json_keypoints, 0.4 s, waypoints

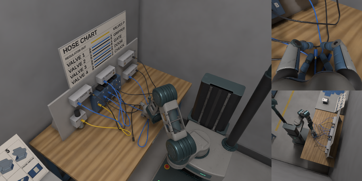R -101 -420 36, -60 -55 -57, -18 80 -58, 37, tips 0 -28 157, 28 0 157, 0 27 157, -29 0 157. Base. Camera 788 41 1146, -62 -39 -69, -54 84 1
{"arm": {"points": [-28.6, -353.6, 104.5, -95.8, -442.5, 51.9, -106.1, -397.5, 19.3], "thumb": [0.0, -28.1, 157.2], "index": [28.3, 0.0, 157.5], "middle": [0.0, 27.4, 156.9], "ring": [-28.9, 0.0, 156.8]}, "base": [0.0, 0.0, 0.000]}

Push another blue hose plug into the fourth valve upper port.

{"arm": {"points": [-29.1, -353.1, 110.9, -94.3, -443.7, 56.6, -105.0, -391.9, 20.6], "thumb": [0.0, -27.9, 157.4], "index": [28.0, 0.0, 157.5], "middle": [0.0, 34.7, 158.9], "ring": [-33.6, 0.0, 158.8]}, "base": [-0.1, 0.0, 0.000]}
